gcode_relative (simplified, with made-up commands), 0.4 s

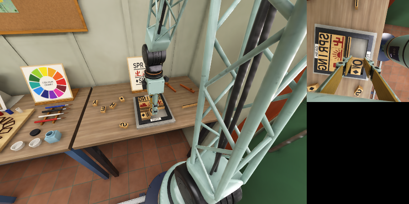R 458 -61 93, 0 0 -100, -96 28 0, 49. Base. Head -29 43. Camera 53 169 584, 64 -36 -68, -49 -87 0

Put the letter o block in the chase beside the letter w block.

G91 G1 X-0.3 Y-0.4 Z-4.1 A0.0 B0.2 C-0.5 S41.0
